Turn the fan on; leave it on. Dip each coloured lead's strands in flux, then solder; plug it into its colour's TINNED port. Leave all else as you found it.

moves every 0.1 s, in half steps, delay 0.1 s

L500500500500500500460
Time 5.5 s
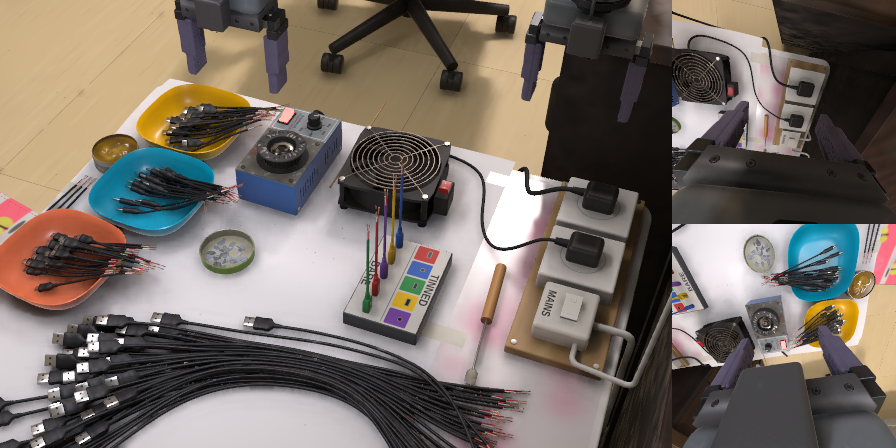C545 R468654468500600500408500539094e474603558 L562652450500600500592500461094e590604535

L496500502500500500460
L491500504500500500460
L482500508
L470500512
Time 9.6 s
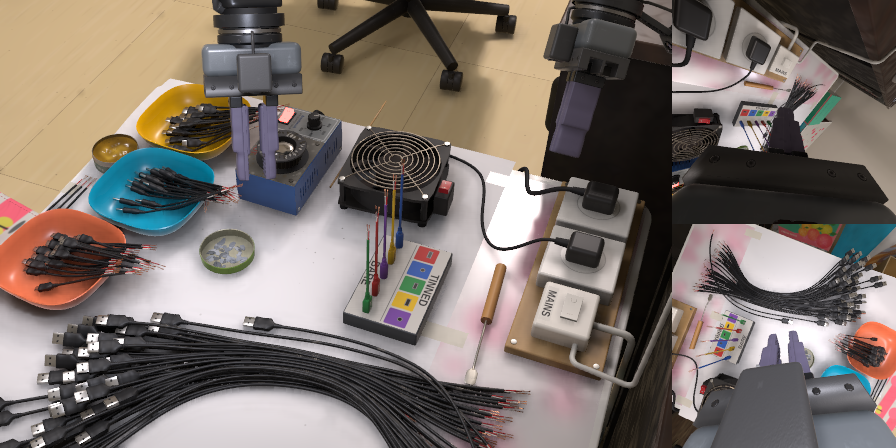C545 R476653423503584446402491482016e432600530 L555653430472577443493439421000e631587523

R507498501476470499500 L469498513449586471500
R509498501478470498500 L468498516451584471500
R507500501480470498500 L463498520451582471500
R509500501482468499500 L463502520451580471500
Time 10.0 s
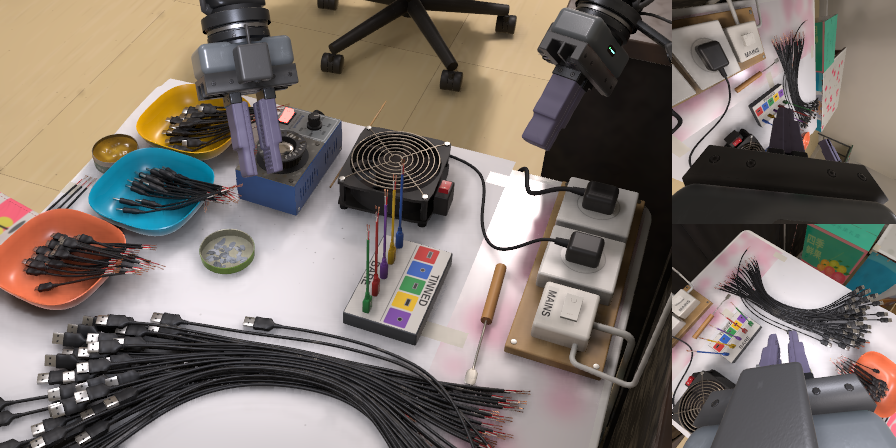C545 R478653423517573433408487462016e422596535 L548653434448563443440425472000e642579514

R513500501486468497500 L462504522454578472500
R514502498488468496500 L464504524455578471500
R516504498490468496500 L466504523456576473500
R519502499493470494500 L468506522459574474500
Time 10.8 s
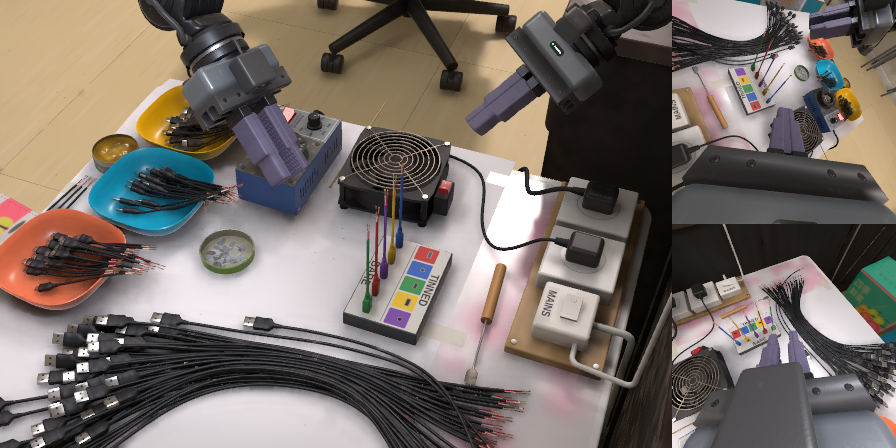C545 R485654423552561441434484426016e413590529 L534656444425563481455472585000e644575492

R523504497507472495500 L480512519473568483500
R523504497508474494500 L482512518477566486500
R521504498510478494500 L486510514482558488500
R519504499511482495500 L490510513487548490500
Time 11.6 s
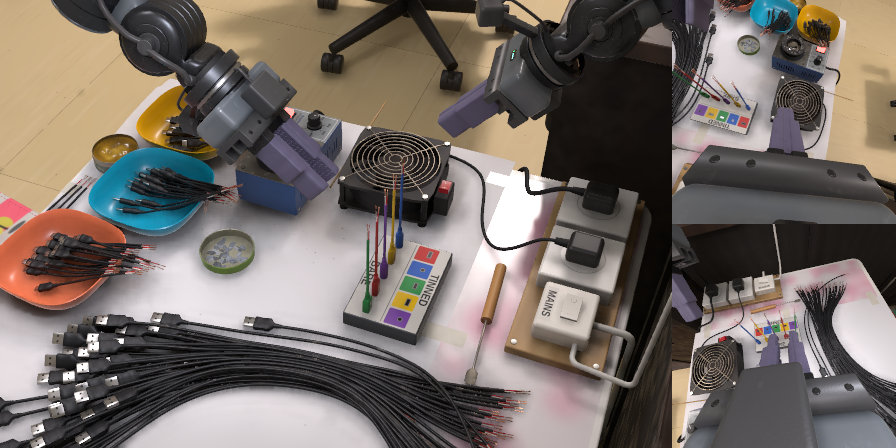C545 R494656422571562467459498409016e415589510 L528660451436574520529499596000e633577470

R508500499 L497504503499508498500
R504500500502498499500 L499502503
hold
R499500498
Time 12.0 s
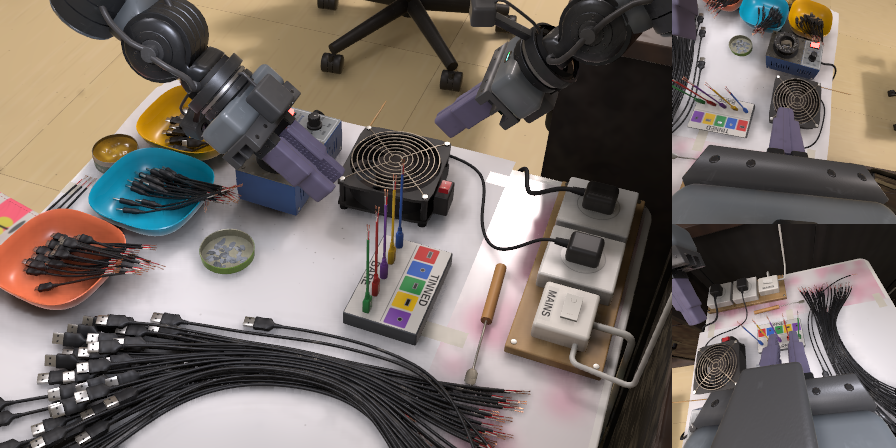C545 R495656422573562470461500408016e416589508 L528661452438575523534500594000e630578468

L498500501
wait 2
L500500500
R500504500 L500504500e498508505
R500516500e498514501 L500516500e498518505
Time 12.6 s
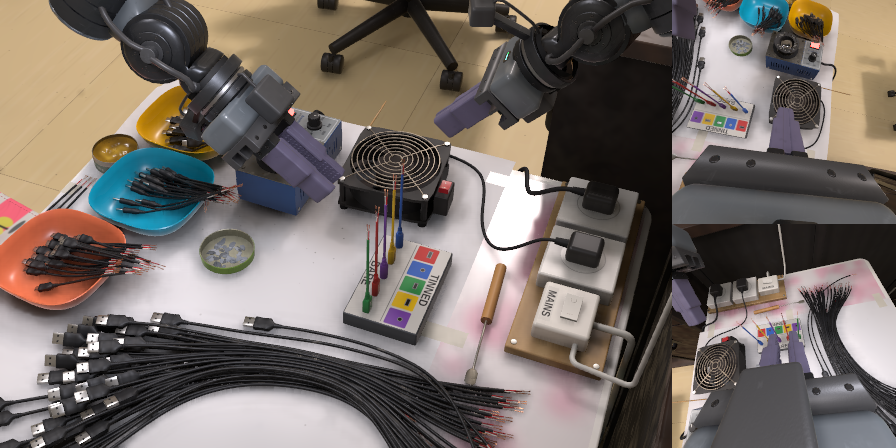C545 R495656421573562470461500408016e416589507 L527661452438575523534500594000e630578468

R501532502e498530501 L500530500e499532503
R500544500e500540500 L500544500e498542501
R500552500e504544498 L500552500e496546502
R500546500e502542499 L500548500e498542501
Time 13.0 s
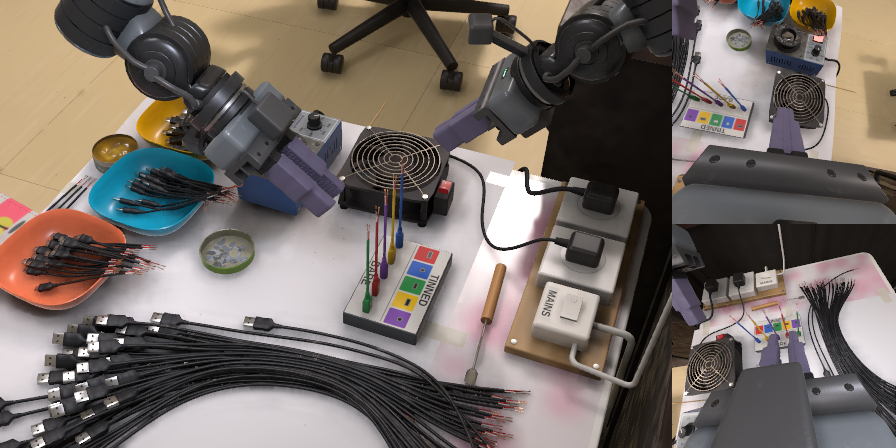C545 R495663422573562469461500408016e416594507 L527667452438575523534500594000e630584469

R500542500e501540502 L500542500e500540500
R500540500e500540500 L502540499e502538499
R500536500e498540501 L500536500e502538499
R500522500e494534502 L500522500e506532500
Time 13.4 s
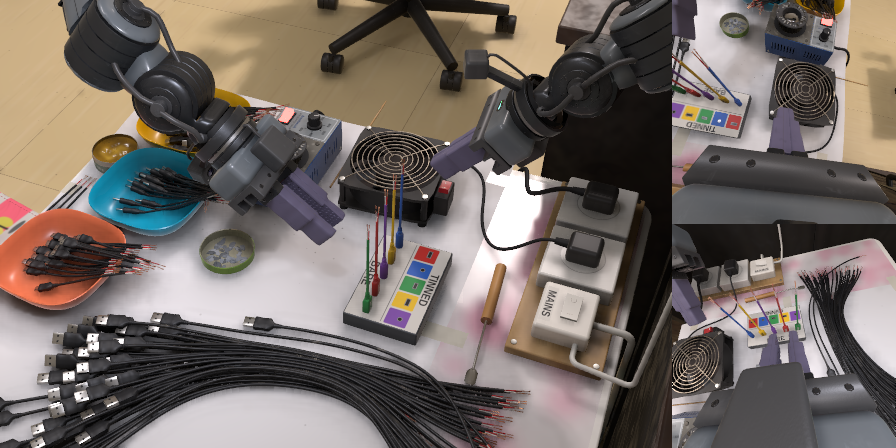C545 R495673421573562470461500408016e417604507 L527678452438575523534500594000e629594469

R500508500
hold
hold
L500502500
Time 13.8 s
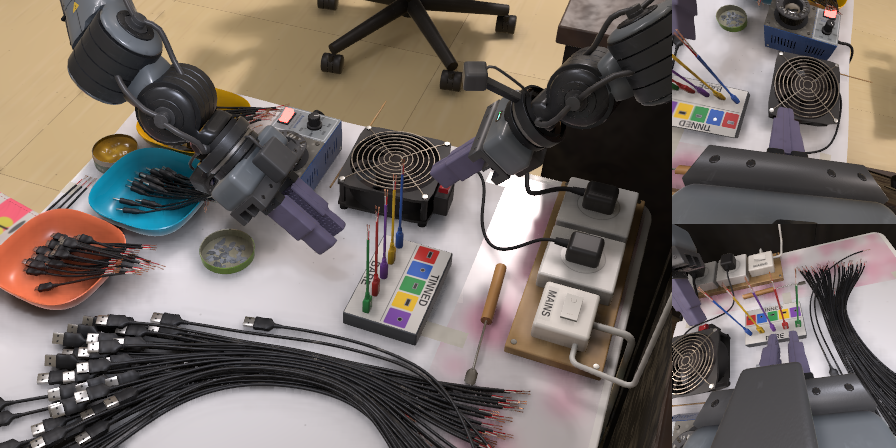C545 R495675422573562470461500408016e416608507 L527680452438575522534500594000e630598469

hold
L501506502
L498516501
L498522501
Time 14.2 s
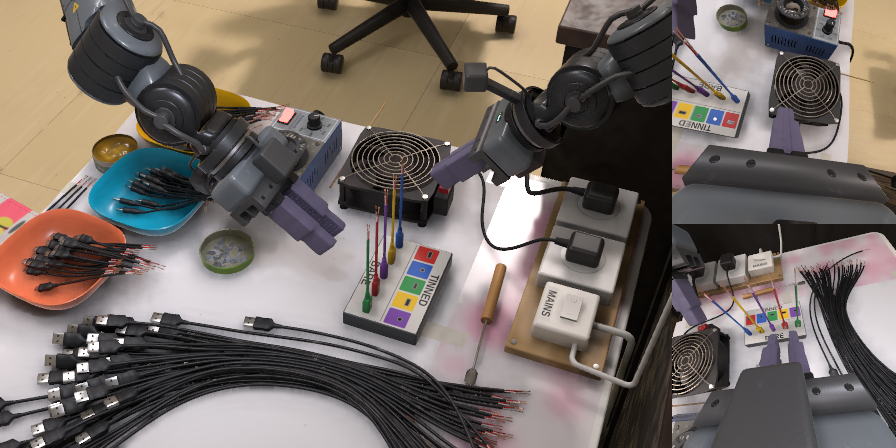C545 R495675421573562470461500408016e416608507 L528681452438575522534500594000e630598469

L498520501
L500516500
hold
hold
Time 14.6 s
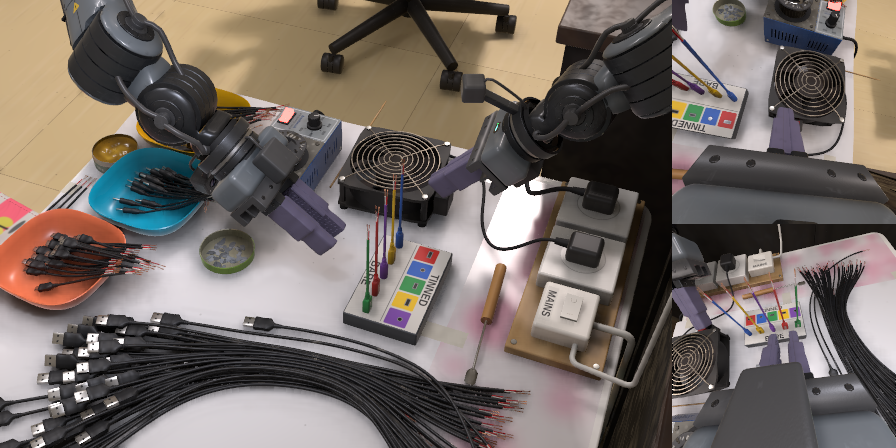C545 R495675421573562470461500408016e416608507 L527684452437574523534500594000e628599469

hold
L509492501500502500500
L514480492500506500500
L513474464499508498500
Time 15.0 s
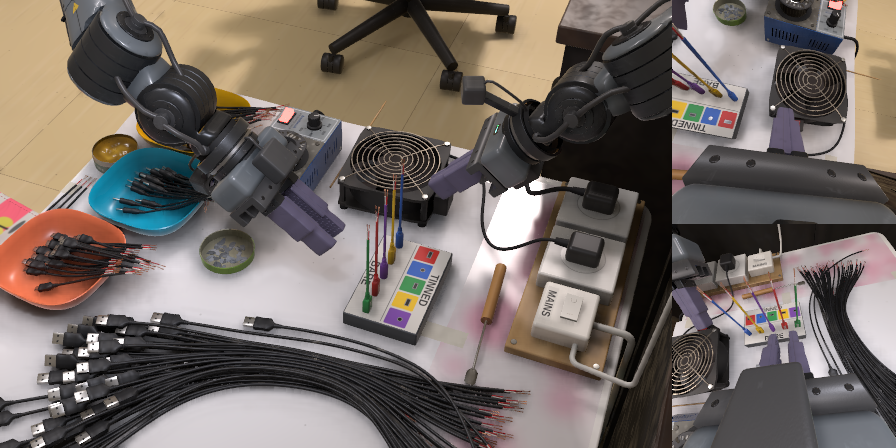C545 R495676421573562470461500408016e416608507 L528684452437574523534500594000e629599469

L507478434498506496500
L495490415498504496500
R499500498 L484502414498502496500
R507506497 L472514427
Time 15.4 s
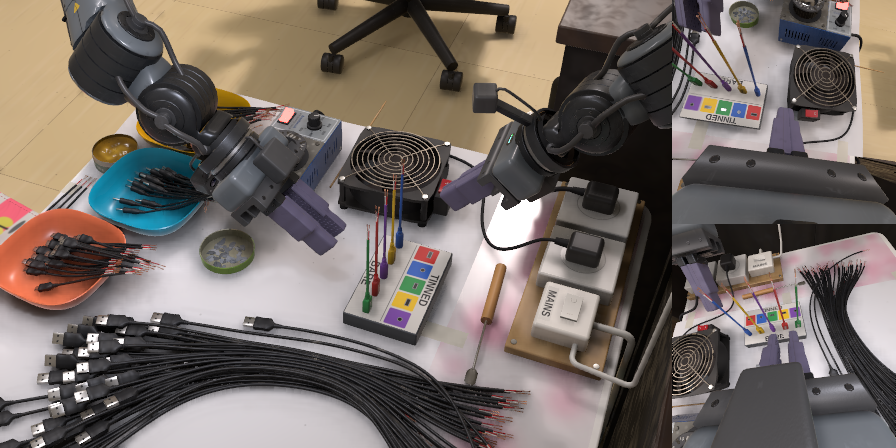C545 R495675421573562469461500408016e416608507 L529680439440576525539500592000e625596461

R517514495 L465524441e441496453
R527518491 L465528452e442488450
R530520488 L466526456e444484454
R528518488 L470522465e450486464
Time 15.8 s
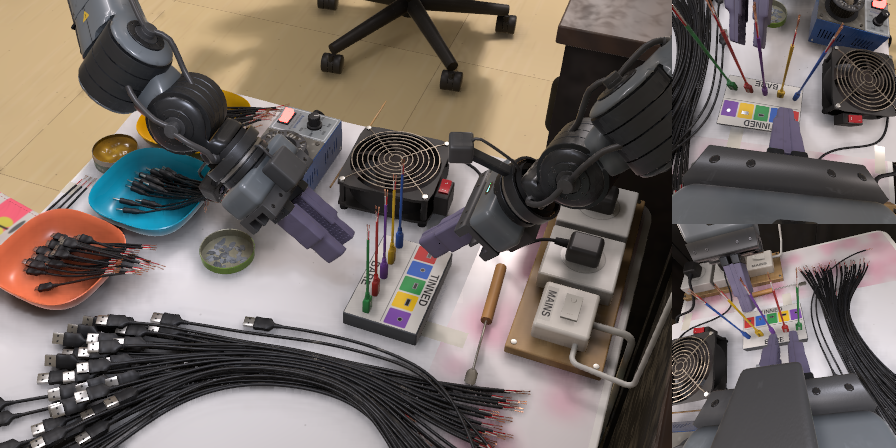C545 R499678420573562470461500408016e419609505 L522684425441576525539500592000e612595450

R522514491 L477518475e463490474
R512508497 L489510489e481494486
hold
R501500502
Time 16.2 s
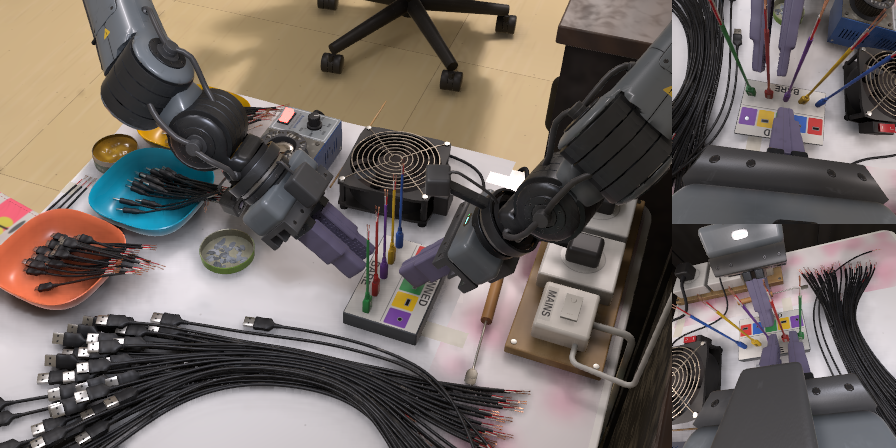C545 R503681418573562470461500408016e424611502 L517688419441576525539500592000e604593444

hold
hold
hold
hold
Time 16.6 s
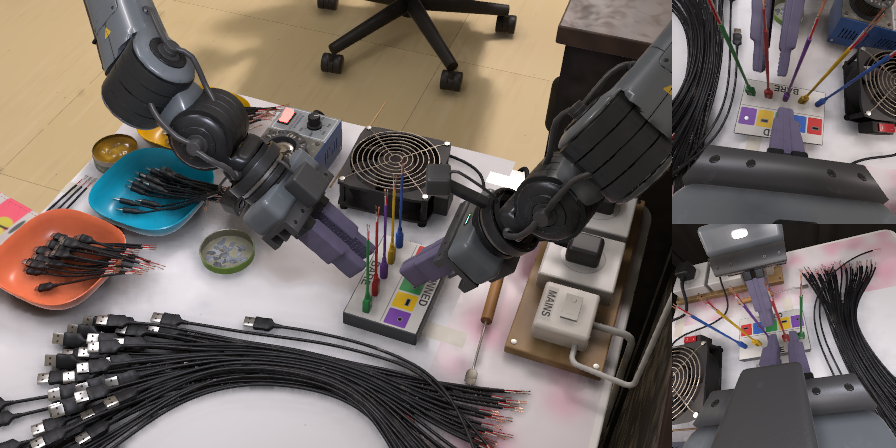C545 R503681418573562470461500408016e424611502 L517688420441577525539500592000e604593444

hold
hold
hold
hold
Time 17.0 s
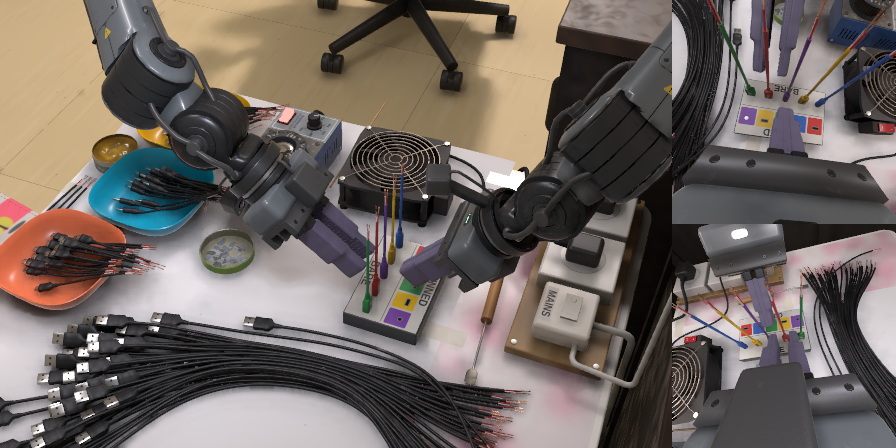C545 R503681418573562470461500408016e424611502 L517688420441577525539500592000e604593444

hold
hold
hold
R507510497 L496508502
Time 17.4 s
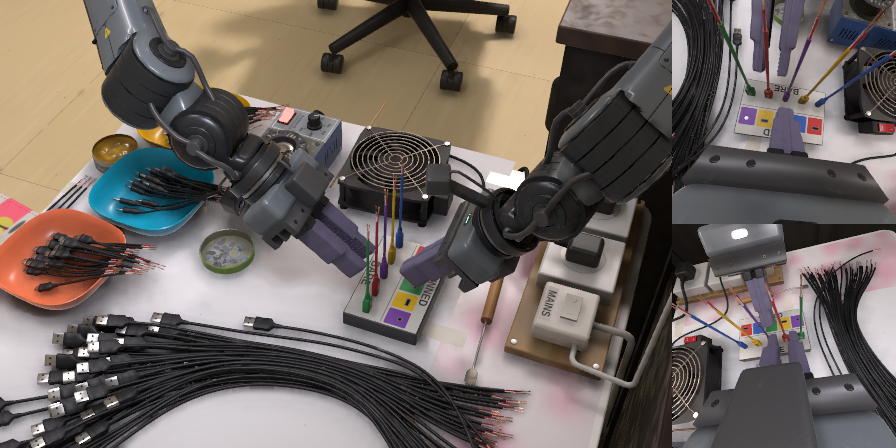C545 R503681418573562470461500408016e424611502 L517688420441577525539500592000e604593445

R517520493 L493518505
R522524491 L498522505e490500496
R521526489 L503520503e493496494
R516522491 L504522505
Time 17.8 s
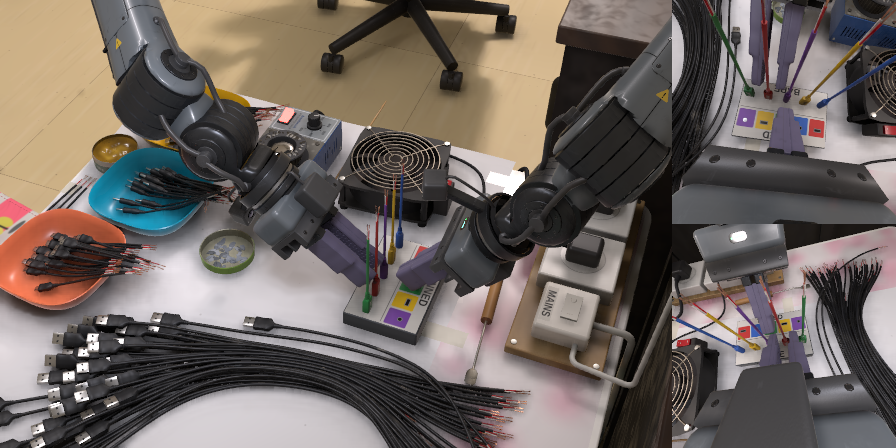C545 R507685417573562470461500408016e427611500 L516690420440576525539500592000e602593444

R510516498
R505510502
hold
hold
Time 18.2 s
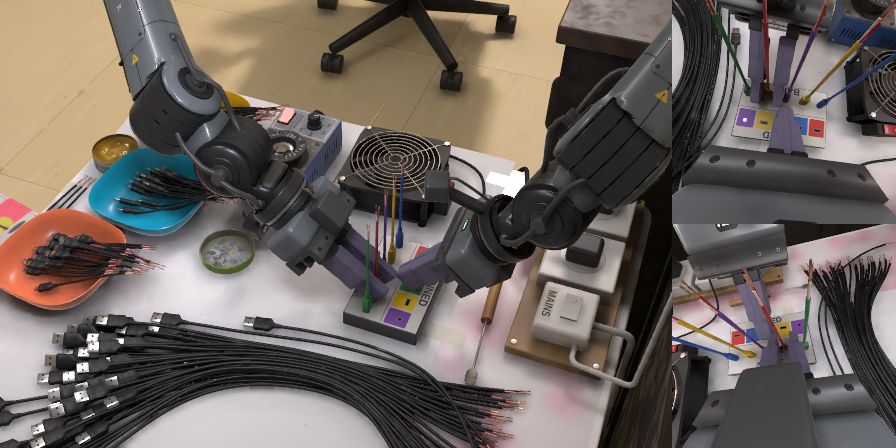C545 R509688415573562470461500408016e431612498 L516690420440575526539500592000e602592444

R496498502500500500484
hold
hold
hold
